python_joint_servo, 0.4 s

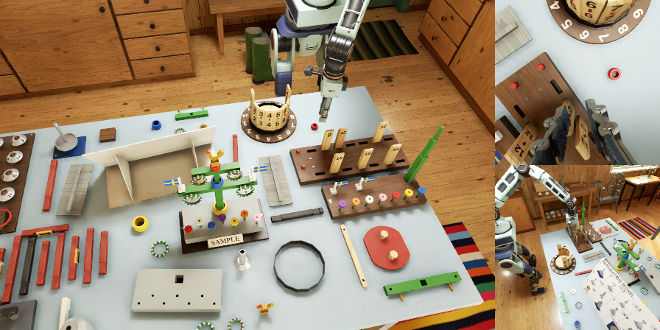R joints -10 50 -35 90 34 51 72, 566 -136 159, 0 -1 -100, -94 33 0, 26. Torso joints 435. Base. Camera 1403 -585 1108, -57 12 -81, 20 98 0
arm.servo_j([-0.168, 0.871, -0.614, 1.565, 0.590, 0.894, 1.255])
arm.gripper.move(0.026)
torso.move(0.435)
base.move(0.000, 0.000, 0.000)

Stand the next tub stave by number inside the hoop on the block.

arm.servo_j([-0.129, 0.957, -0.525, 1.398, 0.532, 0.929, 1.059])
